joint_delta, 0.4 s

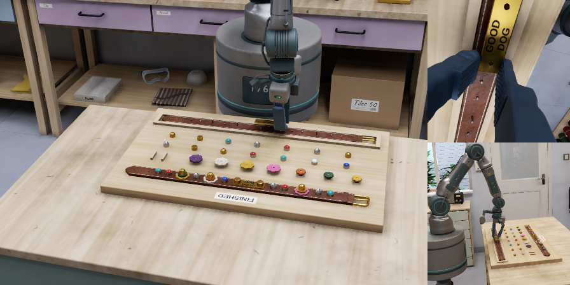R joints -7 34 129 7 26 -80, 391 56 58, -18 3 -98, -97 17 18, 23. Torso joints 264. Camera 1890 63 888, -85 -11 -51, -11 99 -3

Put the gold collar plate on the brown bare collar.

R492526495515480494497
